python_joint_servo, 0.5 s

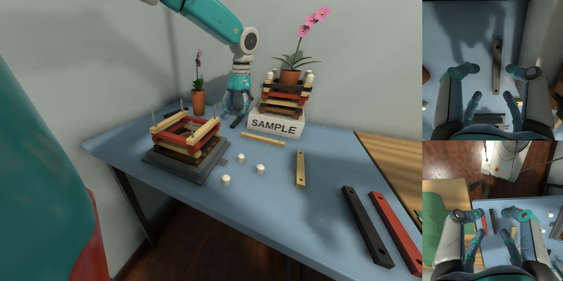R joints 110 38 -94 124 101 -66 44, 301 -58 164, 1 0 -100, 50 86 1, 44, tips 0 -28 123, 28 0 123, 0 29 123, -28 0 123. L joints 86 51 -106 61 -68 65 -7, 576 361 50, 0 0 -100, 89 -47 0, 63, tips 0 38 123, 38 0 123, 0 -38 123, -37 0 123. Torso joints 433. Base. Head 45 33. Camera 140 63 245, 59 59 -54, 71 -71 0
right.servo_j([1.921, 0.663, -1.636, 2.172, 1.769, -1.150, 0.773])
right.gripper.move(0.044)
right.move_thumb(0.000, -0.028, 0.123)
right.move_index(0.028, 0.000, 0.123)
right.move_middle(0.000, 0.029, 0.123)
right.move_ring(-0.028, 0.000, 0.123)
left.servo_j([1.501, 0.899, -1.842, 1.073, -1.185, 1.126, -0.119])
left.gripper.move(0.063)
left.move_thumb(0.000, 0.038, 0.123)
left.move_index(0.038, 0.000, 0.123)
left.move_middle(0.000, -0.038, 0.123)
left.move_ring(-0.037, 0.000, 0.123)
torso.move(0.433)
base.move(0.000, 0.000, 0.000)
head.move(0.786, 0.575)

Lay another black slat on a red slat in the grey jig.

right.servo_j([1.921, 0.663, -1.636, 2.171, 1.769, -1.150, 0.771])
right.move_index(0.029, 0.000, 0.123)
right.move_ring(-0.029, 0.000, 0.123)
left.servo_j([1.492, 0.883, -1.839, 1.046, -1.185, 1.124, -0.137])
left.move_index(0.037, 0.000, 0.123)
